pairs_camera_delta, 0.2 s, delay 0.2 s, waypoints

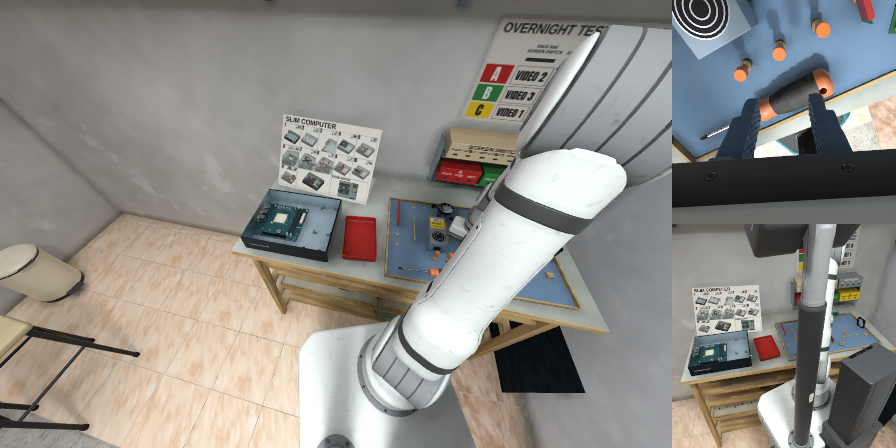R 368 90 684, -1 64 76, 83 44 -35, 41. Base. Camera 1536, 0 -65 -76

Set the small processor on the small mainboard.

position x=+100 y=+30 z=-4 rotation rx=-0.1 ry=+0.6 rz=-0.1 | base forward=+1 left=+0 turn_left=+0.0
